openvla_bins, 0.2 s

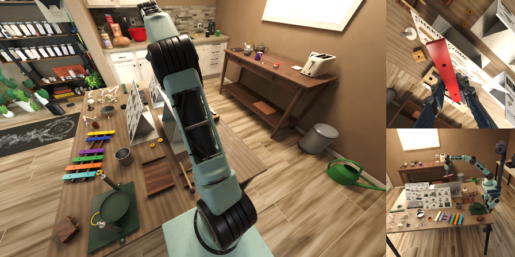R -116 -246 686, 14 60 79, -98 -5 21, 27. Base. Camera 1493, 0 -70 -71

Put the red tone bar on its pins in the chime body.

162 120 144 134 148 141 0 128 128 128
